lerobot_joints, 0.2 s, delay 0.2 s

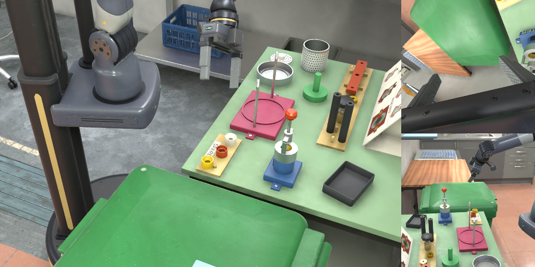R joints 23 11 97 -46 63 30, 376 -302 1132, -3 -68 -74, 56 60 -57, 110. Torso joints 510. Base. Camera 387 -1291 1768, -4 78 -63, 100 6 0
{"j1.pos": 23.3, "j2.pos": 10.9, "j3.pos": 96.9, "j4.pos": -45.9, "j5.pos": 62.8, "j6.pos": 30.2, "grip.pos": 100, "t1.pos": 509.6, "forward.pos": 0.0, "left.pos": 0.0, "turn_left.pos": 0.0}

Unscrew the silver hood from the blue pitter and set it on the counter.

{"j1.pos": 25.6, "j2.pos": 17.0, "j3.pos": 85.4, "j4.pos": -33.1, "j5.pos": 64.8, "j6.pos": 56.7, "grip.pos": 100, "t1.pos": 509.5, "forward.pos": -0.1, "left.pos": -0.1, "turn_left.pos": 0.0}
